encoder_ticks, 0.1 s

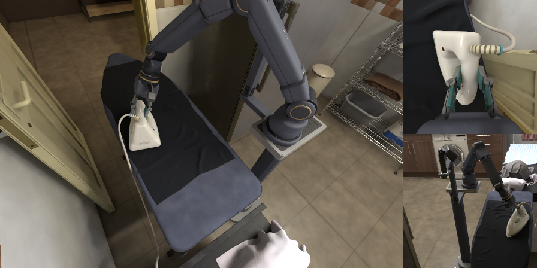R joints 51 39 1 95 39 40 -154, 506 -328 978, 45 11 -89, 87 -29 41, 31. Camera 603 155 1490, -38 -46 -80, -83 55 8
2625,2488,2056,3127,2494,2507,296,31

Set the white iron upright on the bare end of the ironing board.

2618,2461,2049,3130,2482,2526,317,0
